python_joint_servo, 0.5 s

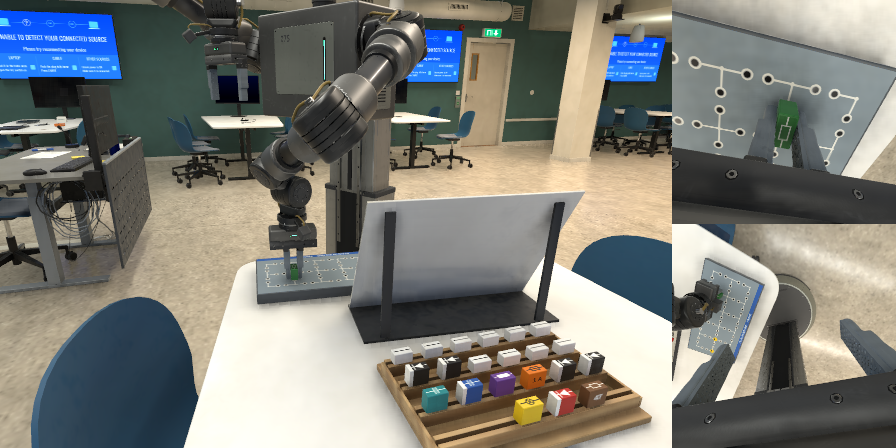R joints 119 14 -80 143 -76 30 -135, 300 -99 455, 0 0 -100, 0 -100 0, 110. L joints 66 16 -119 112 -65 -34 57, 315 135 42, 0 0 -100, 79 -62 0, 16. Torso joints 831. Base. Camera 936 812 479, -71 -62 -32, -66 75 0
right.servo_j([2.080, 0.252, -1.388, 2.500, -1.322, 0.531, -2.349])
right.gripper.move(0.110)
left.servo_j([1.160, 0.276, -2.079, 1.960, -1.131, -0.599, 0.991])
left.gripper.move(0.016)
torso.move(0.831)
base.move(0.000, 0.000, 0.000)

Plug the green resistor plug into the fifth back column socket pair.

right.servo_j([2.079, 0.252, -1.388, 2.500, -1.322, 0.530, -2.349])
left.servo_j([1.160, 0.279, -2.079, 1.959, -1.128, -0.595, 0.985])
left.gripper.move(0.036)
